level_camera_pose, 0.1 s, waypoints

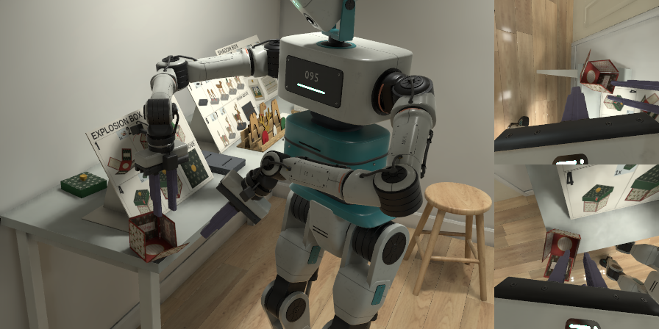R -189 694 1333, 2 100 2, 73 -3 69, 34. L -79 725 1275, -63 76 14, -75 -65 17, 0. Base. Camera 802, 1 39 92, 100 -3 0
R453673583502600502573497569034 L480681569437576514425435517000 B500500500

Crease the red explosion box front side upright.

R454674583504600502579496561034
